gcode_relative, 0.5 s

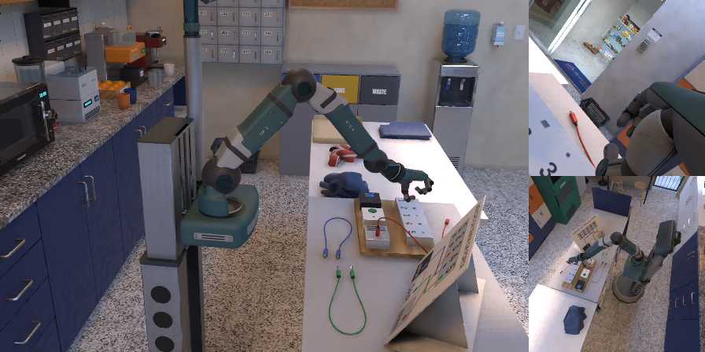R 671 262 134, 33 15 -93, 87 33 36, 15, tips 17 26 106, 17 68 108, 6 43 74. Base. Camera 380 -1381 855, -13 92 -38, 99 14 1

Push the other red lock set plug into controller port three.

G91 G1 X52.4 Y39.7 Z-10.8 A13.4 B11.4 C-9.7 S15.4
